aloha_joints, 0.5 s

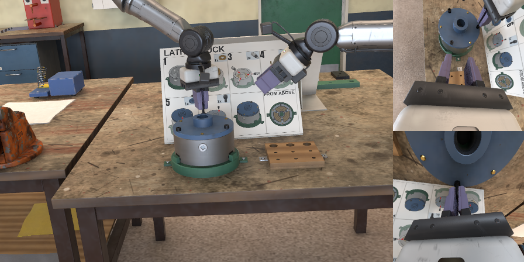R joints 82 38 -126 121 -120 60 44, 357 -168 143, 0 0 -100, 75 -66 0, 5. L joints 44 43 -79 124 -133 40 5, 384 31 220, 22 -73 -64, -96 -28 0, 30. Torso joints 518. Base. Camera 1381 438 499, -80 -49 -34, -50 86 -7
[0.774, 0.756, -1.375, 2.158, -2.317, 0.701, 0.089, 0.31, 1.423, 0.661, -2.195, 2.105, -2.093, 1.041, 0.774, 0.06, 0.518, 0.000, 0.000, 0.000]

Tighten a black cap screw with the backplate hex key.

[0.774, 0.756, -1.375, 2.159, -2.318, 0.701, 0.090, 0.31, 1.387, 0.668, -2.155, 2.107, -2.102, 1.075, 1.020, 0.00, 0.518, 0.000, 0.000, 0.000]
